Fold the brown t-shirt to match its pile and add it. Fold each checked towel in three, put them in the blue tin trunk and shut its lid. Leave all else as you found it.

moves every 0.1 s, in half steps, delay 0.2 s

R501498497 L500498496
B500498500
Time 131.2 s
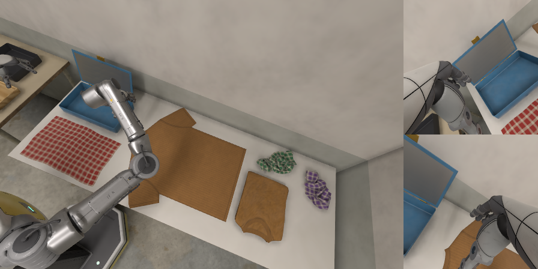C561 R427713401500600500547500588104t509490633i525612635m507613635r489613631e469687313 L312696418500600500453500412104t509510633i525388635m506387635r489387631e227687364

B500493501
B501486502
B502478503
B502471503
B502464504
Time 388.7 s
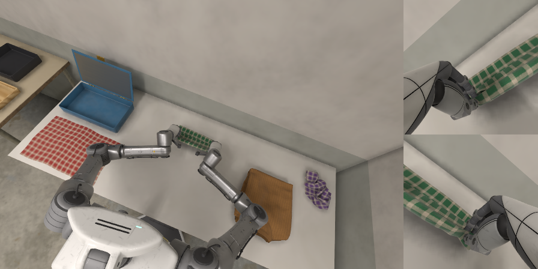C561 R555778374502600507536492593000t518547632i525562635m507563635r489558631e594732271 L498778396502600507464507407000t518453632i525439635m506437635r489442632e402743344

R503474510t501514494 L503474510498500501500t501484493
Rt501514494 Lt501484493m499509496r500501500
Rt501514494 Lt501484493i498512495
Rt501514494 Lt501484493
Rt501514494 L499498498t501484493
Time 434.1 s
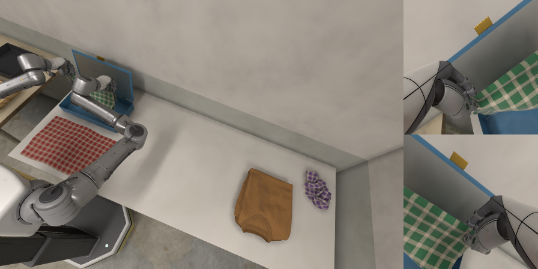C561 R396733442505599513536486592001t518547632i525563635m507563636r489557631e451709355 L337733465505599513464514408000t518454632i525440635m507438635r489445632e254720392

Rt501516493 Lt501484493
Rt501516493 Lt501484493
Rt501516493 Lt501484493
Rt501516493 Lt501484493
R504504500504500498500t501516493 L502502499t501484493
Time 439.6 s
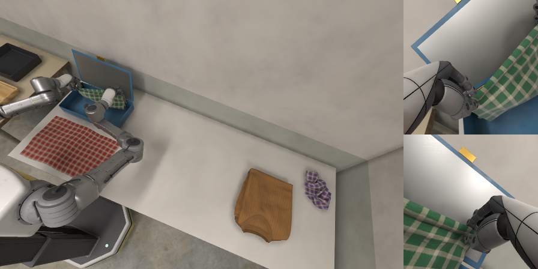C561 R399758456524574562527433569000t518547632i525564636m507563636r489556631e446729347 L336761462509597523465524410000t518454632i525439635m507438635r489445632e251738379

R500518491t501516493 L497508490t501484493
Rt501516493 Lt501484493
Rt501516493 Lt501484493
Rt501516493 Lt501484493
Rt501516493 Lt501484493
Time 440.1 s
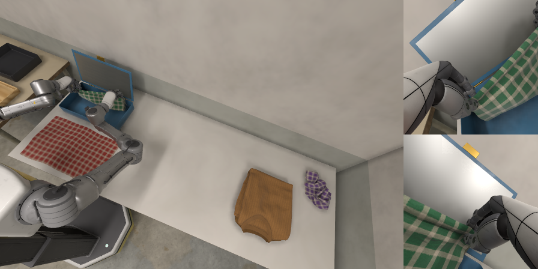C561 R399763455524574563527433569000t518547632i525564636m507563636r489556631e445732346 L336763461508597523465524409000t518454632i524439635m506439635r489445632e250738378

Rt501516493 Lt501484493
Rt501516493 Lt501484493
Rt501516493 Lt501484493
Rt501516493 Lt501484493
R499498489498500501500t501516493 L500498496t501484493
R497498477495500503500t501516493e508496498 L499498494t501484493
R495498469490500503500t501516493 L497500490t501484493
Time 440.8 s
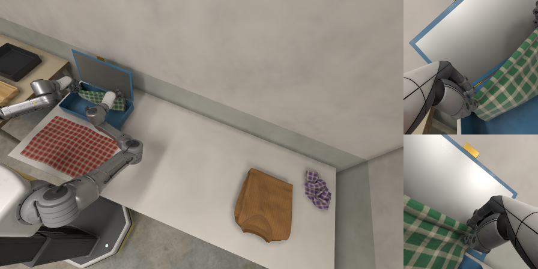C561 R399763455524574562527433569000t518547632i525564636m507564636r489556631e445732346 L336763461508597523465524409000t518454632i524439635m506439635r489445632e250738378

R495498469490500503500t501516493 L497502490t501484493
R495498469490500503500t501516493 L497506490t501484493
R495500469488500504500t501516493 L499506489t501484493
R494500471488502506500t501516493 L498508488t501484493
R494500471488502506500t501516493 L498508488t501484493
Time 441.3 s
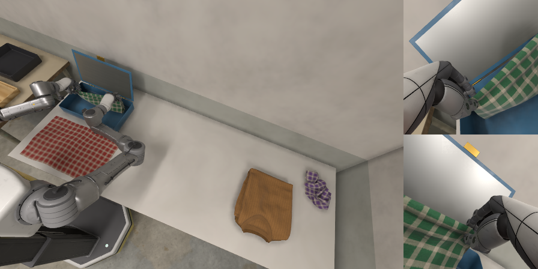C561 R397763447522580556528440575000t518547632i525564636m507563636r489556631e447732344 L335765459508597523465524409000t518454632i524439635m506439635r489445632e249739376

R493504470487500505500t501516493e506498499 L495512487t501484493
R494508471487500505500t501516493 L495514487t501484493
R495512473485500506500t501516493 L496516484498500501500t501484493
R495518473485500506500t501516493 L496518484496500502500t501484493
R493522474483500506500t501516493 L494522483496500502500t501484493
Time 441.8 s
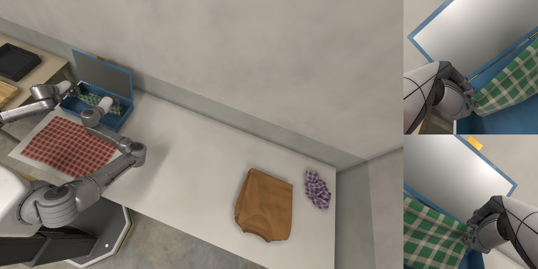C561 R395765441518586547531450581000t518547632i525564636m507563636r489556631e449733343 L334768456509597523465524410000t518454632i524439635m506439635r489445632e248741373

R493526474483500506500t501516493 L494524483494500501500t501484493
R493526474483500506500t501516493 L495524482494500501500t501484493
R493526474483500506500t501516493i498485495 L496522484495500503500t501484493
R494526476481500507500t501516493e497500499 L496522484493500504500t501484493
R494526476481500507500t501516493 L494522485493500504500t501484493
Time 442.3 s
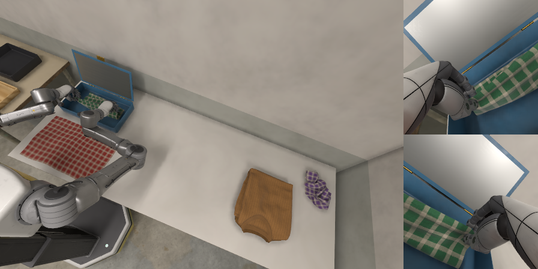C561 R393773433512594532534466588000t518547632i525564636m507563636r489556631e449736341 L332775452507598518465519408000t518454632i524439635m506439635r489445632e247743371

R494524476481500507500t501517493 L494520485493500504500t501484493
R492524475480500508500t501517493m499492497 L496520484491500505500t501484493
R493522477481500507500t501517493 L497518486490500503500t501484493
R494520480485500506500t501517493 L496518488490500503500t501484493
R496518484487500505500t501518492 L496516488493500504500t501484493
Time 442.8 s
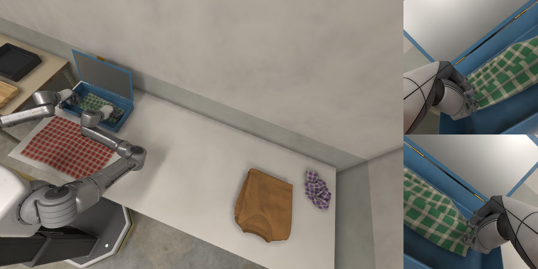C561 R390780427506599515536484592000t518546633i525563636m507563636r489556631e448737340 L331781448504599511464511407000t518454632i524439635m506439635r489445632e246743369

R495516487488500504500t501518492 L497514490495500503500t501484493
R496516488493500504500t501518492 L497514490495500503500t501484493
R499514489495500503500t501518492 L498512492t501484493
R500510491t501518492 L501506493498500501500t501484493
Rt501518492 L500502496498500501500t501484493
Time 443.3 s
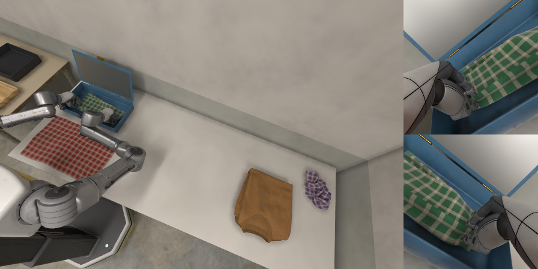C561 R389786423502600505536495593000t518546633i525563636m507563636r489556631e447739339 L330786446502600504464505407000t518454632i524439635m506439635r489445632e246744369

Rt501518492 L501498497t501484493
Rt501518492 Lt501484493
Rt501518492 Lt501484493
Rt501518492 Lt501484493
Rt501518492 Lt501484493
R503498496t501518492 Lt501484493
Rt501518492 L503496496t501484493
R503498496t501518492 Lt501484493
Rt501518492 Lt501484493
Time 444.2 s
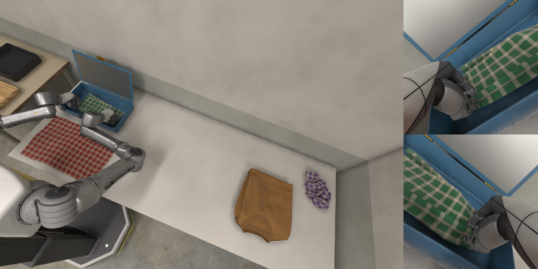C561 R389787422502600504536496593000t518546633i525563636m507563636r489556631e447739339 L330787445501600503464504407000t518454632i524439635m506439635r489445632e247744369

Rt501518492 Lt501484493
Rt501518492 Lt501484493
Rt501518492 Lt501484493
Rt501515494i498487495 Lt501486495i499512496
Rt501511496i498490496m500494497 Lt500490497i499510497m500505498
Rt500509497i498491497m500494498 Lt500492497i499509497m500504498
R501496497t500506498i498493497m500495498r500501500 Lt500494498i499506498r500499500
Rt499499500i499496499m500498499r500504500 Lt499501500i500502499m500501499r500496500
R501496497t499493501i500501499m500501499r500508500 L500496496t499507502i500497500m500497500r500491500
R501496497i500499499m500500499r500505500 L501494497i500498500m500499500r500494500
R501494497t498491501i500504500m500504500r500506500 Lt498509501i500494500m500495500r500494500
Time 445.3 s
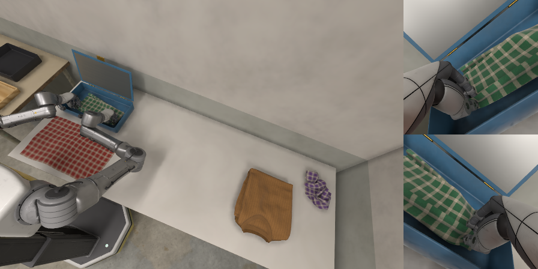C561 R389786422502600504536496593002t518545633i525563636m507562636r489558631e447739339 L330786445501600503464504407000t518455633i525440636m506440635r489443631e247744369

R501494497t499496500i500502500m500502500r500502500e504492507 L502494499t500503500i500499500m500499500r500499500
R502494499t499495500i500505500m500504500r500505500 L501494497t499504500i500496500m500496500r500496500
R502494499t500499500i500501500m500501500r500502500 L501492497t500501500i500499500m500499500r500499500
R501492497t499496500i500504500m500504500r500505500 L501490497t499504500i500496500m500496500r500495500
R501490497t500498500i500502500m500502500r500502500 L501490497t500501500i500499500m500499500r500499500e499490507
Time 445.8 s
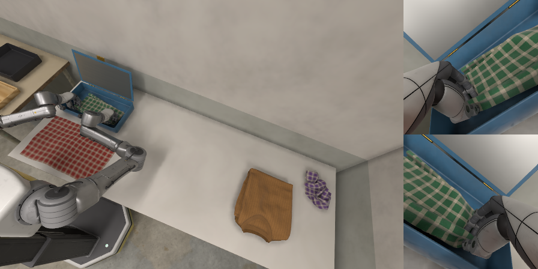C561 R389786422502600504536496593014t516535634i525565635m507565635r489566631e448738339 L330786445501600503464504407012t516464634i525436635m506436635r489436631e247744370

R501486497t499496500i500504500m500504500r500504500 L501486497t499504500i500496500m500496500r500496500
R501480497t500499500i500502500m500502500r500501500 L501482497t500501500i500499500m500499500r500499500
R500474496t500498500i500503500m500503500r500502500 L501474497t499504500i500496500m500496500r500496500
R500468496 L500466496t500501500i500499500m500499500r500499500
R500462496 L500462496t500502500i500497500m500497500r500497500
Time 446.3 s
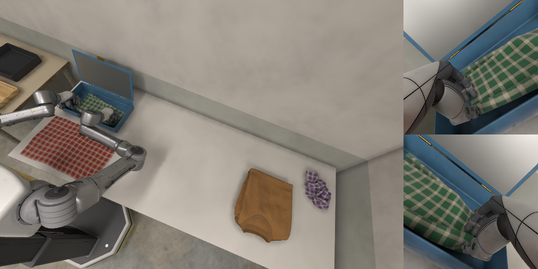C561 R389783422502600504536496593023t515531634i525570635m507570635r489571631e448737340 L330783445501600503464504407020t516468634i525431635m506431635r489431631e246742371

R500460496t500498500i500501500m500501500r500502500 L500460496i500499500m500499500r500499500
R501460493 L499458494t500502500i500498500m500498500r500498500
R500458491i500501500m500501500 L498458492t500501500
R497454490t500499500e505480513 L499456489t500502500i500498500m500498500r500498500
R497452490t500499500i500501500m500501500r500501500 L499450489i500499500m500499500r500499500
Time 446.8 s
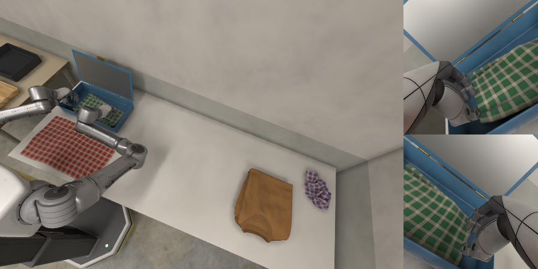C561 R388774421501600504536496593027t515529634i525572635m507572635r489573631e449734341 L329773444501600504464504407025t515470634i525429635m506429635r489428632e244738373

R498450488t500499500 L496448488t500502500i500499500m500499500r500499500
R498450488 L496448488
R497466490 L499466489
R499486494
R501496497 L501496497
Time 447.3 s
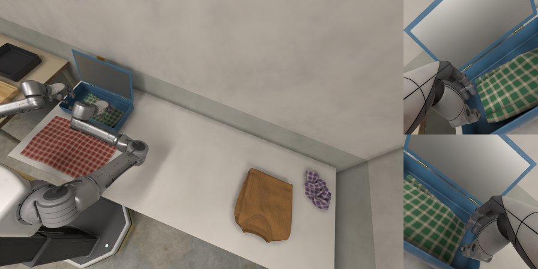C561 R388761419501600504536496593029t515528634i525573635m507573635r489574631e450730344 L328761442501600504464504407029t515472634i525427635m506427635r489426632e242733376

hold
L501498497
B498498503
B495493508
B491487514
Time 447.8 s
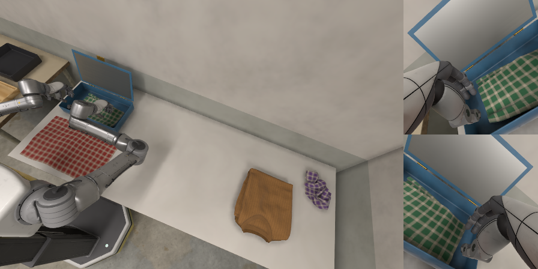C561 R387759419502600504536496593029t515528634i525573635m507573635r489574631e450729344 L328760442501600503464504407029t515472634i525427635m506427635r489426632e242732376

B487481520
B482475526
B479470532
B476465538
B473460543
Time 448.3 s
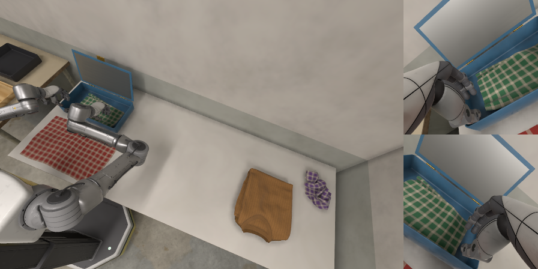C561 R385760414501600504531496595029t515528634i525573635m507573635r489574631e452729343 L325760434501600503469504405029t515472634i525427635m506427635r489426632e241732362

B470456547
B468452551
B466448555
B464445559
B462442561
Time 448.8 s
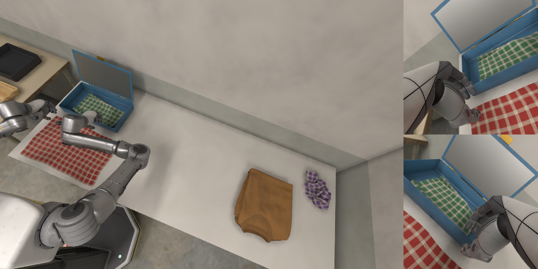C561 R377759397501600504515496599029t515528634i525573635m507573635r489574631e455729338 L314760406501600504485504401029t515472634i525427635m506427635r489426632e245732323

B461440563
B460439565
B460438566
B460438566
B460438565
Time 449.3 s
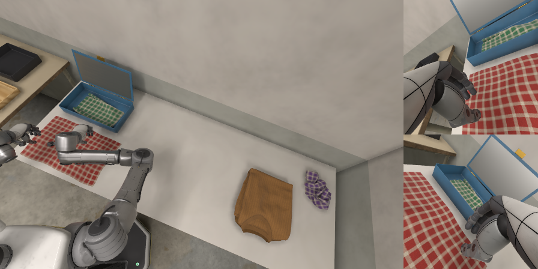C561 R372759372500600504492496600029t515528634i525573635m507573635r489574631e461729333 L309760367500600504508504400029t515472634i525427635m506427635r489426632e259732271

B460439565
B461441563
B463443561
B464445558
B466448555
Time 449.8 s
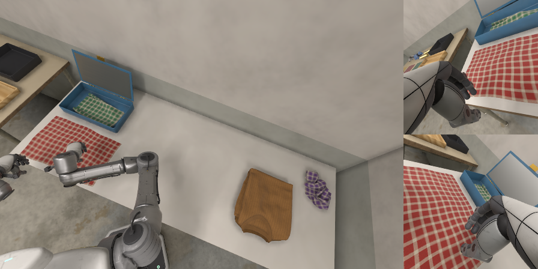C561 R372759346499600504468496595029t515528634i525573635m507573635r489574631e468729329 L312760326499600504532504405029t515472634i525427635m506427635r489426632e287732220

B468452551
B471457546
B473461542
B476466537
B480471531
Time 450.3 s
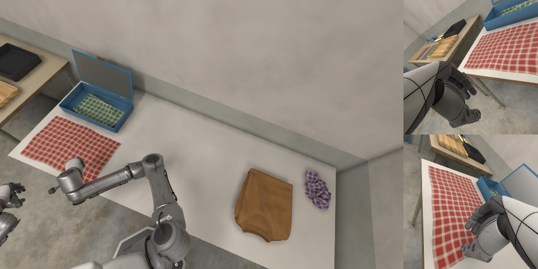C561 R378759325498600503450496587029t515528634i525573635m507573635r489574631e475729327 L323760293498600503550504413029t515472634i525427635m506427635r489426632e319732185

B484476525
B487482520
B491488514
B495493507
hold
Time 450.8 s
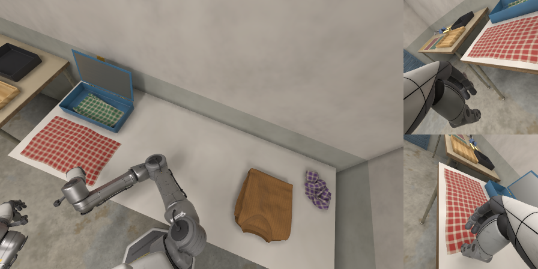C561 R382759314498600503441496581029t515528634i525573635m507573635r489574631e478729327 L331760277498600503559504419029t515472634i525427635m506427635r489426632e340732168

hold
hold
hold
hold
hold
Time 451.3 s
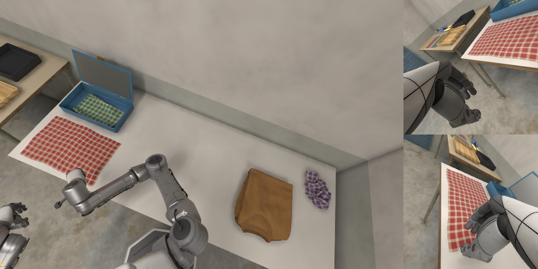C561 R383760313498600503440496580029t515528634i525573635m507573635r489574631e479729327 L332760275498600503560504420029t515472634i525427635m506427635r489426632e342732167

hold
hold
R514498531500492500500t500499500i500501500m500501500 L524498521502498499500i500499500m500499500r500499500
R528498562498486501500r500501500 L546498546502496499500t500501500
R533500577499484503500 L557498558502494499500
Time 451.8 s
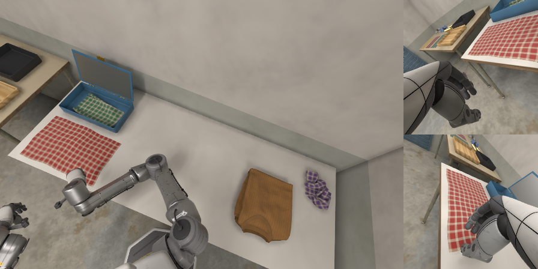C561 R383760313498600503439496579029t515528634i525573635m507573635r489574631e479729327 L332760275498600503560504420029t515472634i525427635m506427635r489426632e342732167

R533502577499484503500t500499500i500501500 L555500555501494497500m500499500
R528500571499484503500e561476531 L552500548501494497500
R526500568498484501500m499501500r500501500 L548500545502494499500i500499500r500499500
R525502566498484501500 L548502545502494499500
R526504563499484503500t500499500i500501500m500501500 L546504546502494499500t500501500
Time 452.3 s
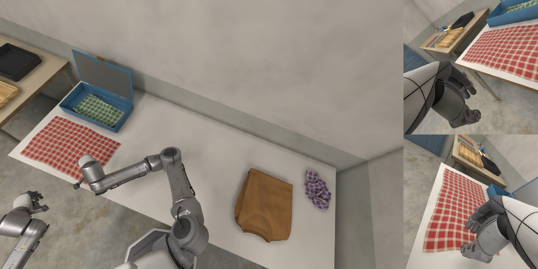C561 R390760331496600502429496571031t515527634i525575635m507574635r489575631e495725335 L345760288500600504564503423031t515473634i525426635m506425635r489425632e346739183

R525504561499486503500 L544504547502496499500
R522504561498488501500t500499500m500501500 L544504542502496499500t500501500i500499500m500499500r500499500
R521504559498488501500 L541504540502496499500e518506552
R520504555501486502500t500499500r500501500 L540506538502496499500t500501500
R518504552501488502500 L537504537502496499500
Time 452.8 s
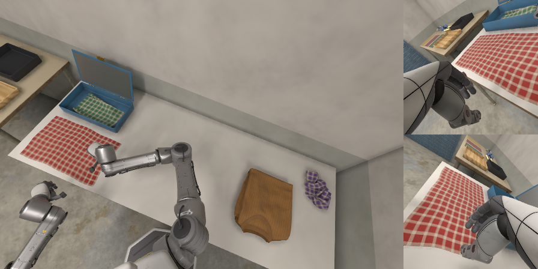C561 R396762350496600499420497559034t515526634i525576635m506576635r489576631e507720340 L358762301501600506568504427033t515474634i525424635m506425635r489424632e351744198

R517506550498488501500 L537506533502494499500
R514508549498488501500 L534510532500494500500
R513512547500490500500 L533512533
R511518544500490500500 L532518531500496500500
R509524543500490500500 L530524527
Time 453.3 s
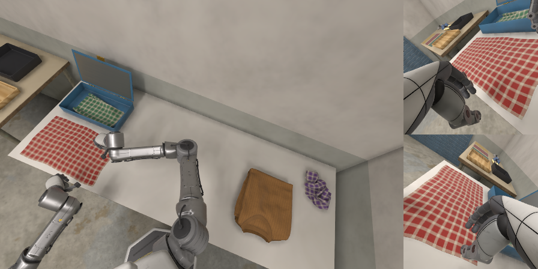C561 R400764364495600498413497549034t514525634i525576635m506576635r489577631e513716342 L367764311501600506571504430034t514475634i525424635m506424635r489423632e357746210

R508528541500490500500 L529528526499496498500e521506527
R507532539498492501500e488494502 L527532526e522504525
R504536538498492501500 L525538526500496500500e524508521
R501538538500492500500 L525540523502496499500
R501542533500492500500 L524542519
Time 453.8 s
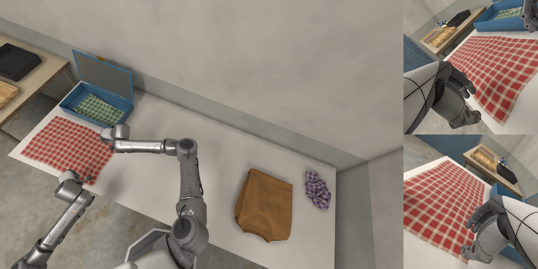C561 R402772375496600496409498542034t514525634i525576635m506576635r489577631e513714343 L375772319502600505574502432034t514475634i525424635m506424635r489423632e364748218

R500538530500492500500 L520538517500498500500
R500522518 L512524510
R500506504
hold
hold
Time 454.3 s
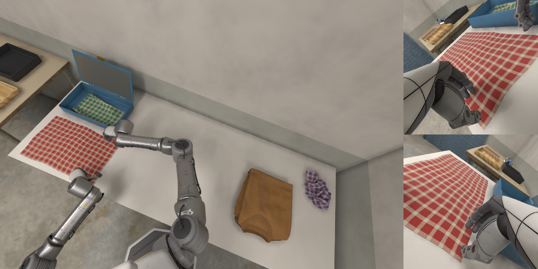C561 R402781383496600495407498536034t514525634i525576635m506576635r489577631e508715342 L379781324502600505575502434034t514475634i525424635m506424635r489423632e370751222

hold
hold
R500498496 L498500496
R497498495
L498498496
hold
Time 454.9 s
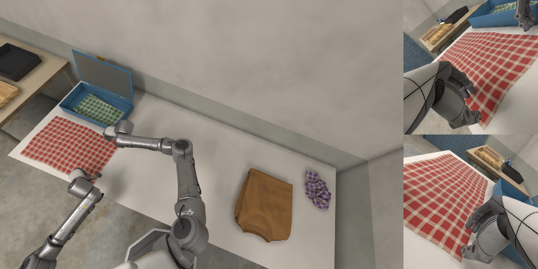C561 R402781383496600496407498536034t514525634i525576635m506576635r489577631e508715342 L379781324502600505575502434034t514475634i525424635m506424635r489423632e370751222

L499498498
hold
R503504496 L501506497
R503518496 L501518497
R503526496 L501526497
R503526496 L501526497
R503520496 L503522496
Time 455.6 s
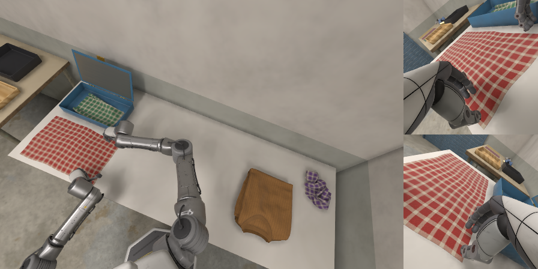C561 R402783383496600496407498536034t514525634i525576635m506576635r489577631e508716342 L379783324502600505575502434034t514475634i525424635m506424635r489423632e370751221

R501514497 L503516496
R501512497 L501512497
R501510497 L499510498
R501508497 L499508498
R501504497 L501504497
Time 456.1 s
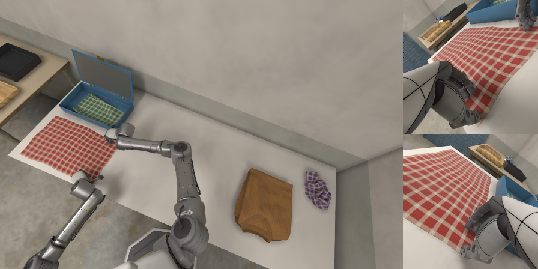C561 R402789383496600496407498536034t514525634i525576635m506576635r489577631e507719340 L379789324502600505575502434034t514475634i525424635m506424635r489423632e372753220

R500502496 L501502497
Le496496505
hold
hold
Lt500501500
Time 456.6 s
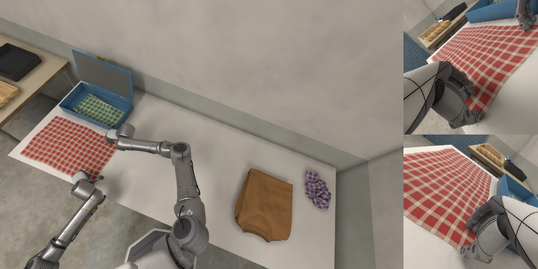C561 R402790383496600496407498536034t514526634i525576635m506576635r489577631e506720340 L379790324502600505575502434034t515474634i525424635m506424635r489423632e372753220

Rr500497500 Lt500499500i500501500r500503500
R497502499t500507499i499497500m500498500r500494500 L498502501t500494499i500503499m500502499r500506500
R496502500t501515497i499493499m500496499 L496502502t500497500i500503500m500503500r500503500
R496502500t502520495i499490497m500495498 L495502503t500497500m500501500r500503500
R496500497t501516496i499491498m500495499r500497500 Lt500493499i499504500m500502500r500503500
R496498497t500509498i500494499m500495500r500497500 L496502500t500498500i500501500m500502500r500501500
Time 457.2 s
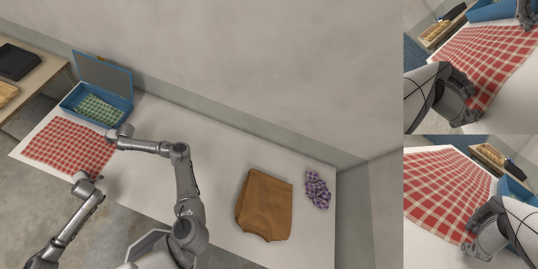C561 R402790383496600496407498536021t516535632i524571635m506573634r489571631e505720340 L379790324502600505575502434029t515472634i525427635m506426635r489428632e371753220

R497498499t499504499i500496500m500496500r500497500 Lt501497500i500504500m500504500r500502500
R497498499t499504499i500496499m500496499r500497500 L496500500m500504500
R497498499t499504499i500496499m500496499r500496500 Lt500498500i500504500m500504500r500503500
R497498499t499504499i500496499m500496500 L497500499t500497500i500503500m500504500
R497498499t499504499r500497500 L497500499i500504500m500504500r500504500
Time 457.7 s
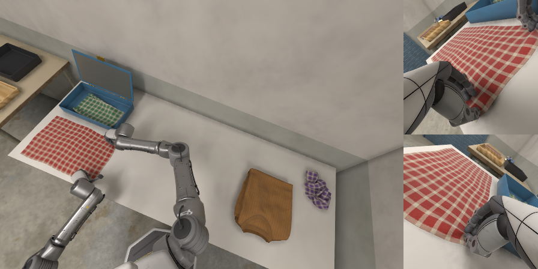C561 R401790383496600496407498536002t518547629i524562633m506567633r489567631e504720340 L378790325502600505575502434021t515468634i525431635m506430635r489431632e371753220

Rt499505498i499495499m500498500r500498500 Lt500497500
R499498498t499506498i499494499m500498500r500498500 Lt500497500m500502500
Rt499506498m500498500r500498500 L499500498t500494499i500504499r500504500
R499498498t499507498m500498500r500498500 L497500499t501487496i499508498m500504499r500505500
R499498498t500508498i499493498m500497500r500498500 Lt502482494i498511496m500506498r500505500
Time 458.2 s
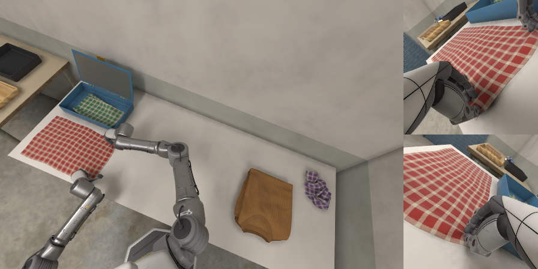C561 R400790384496600496407498536000t518547630i524562634m506563633r489563631e503720340 L378790325502600505575502434013t516465634i525435635m506435635r489435632e371752221

Rt500508498r500498500 Lt501485495
Rt500508497m500497499r500498500 Lt500489496r500502500
Rt500509496i499491497m500497499r500498500 Lt500490496i499508497m500503499r500502500
R499500498t500509496r500498500 Lt500490496i499509497
Rt500509496 L499500498t500490496
Rt500510496 Lt500489496m500503499r500501500
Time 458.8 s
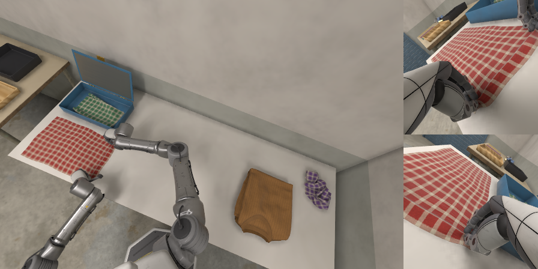C561 R400790384496600496407498536000t518547631i524562634m506560634r489559631e503720340 L377790325502600505575502434000t518455631i524439634m506440634r489442632e371752221

Rt500510496 Lt500489496i499510497
Rt500510496m500497499 Lt500488496r500501500
Rt500510496 Lt500488496m500504499r500501500
Rt500510496 Lt501487495i498510496r500502500
Rt500510496 Lt501487495
R501496497t500510496 L499496498t501487495i498511496m499504498
R501492497t500510496 L498492496t501487495
R499488498t500510496 L498488496t501487495
R496482497t500510496i499491497 L496482497t501487495
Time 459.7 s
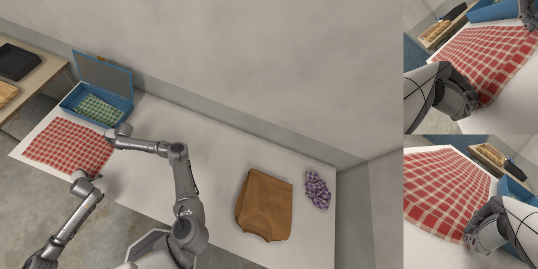C561 R400790384496600496407498536000t518547631i524561634m506560634r489558631e503720340 L377790325502600505575502434000t518455632i525440635m506441634r489445632e371752221

R495476498t500510496 L495478498t501487495
R493474499t500510496r500499500 L493474499t501487495
R491470500t500511496 L491470500t501487495
R489466501t500511496 L487466500t501487495
R489468501t500511496i499491497 L488470499t501487495
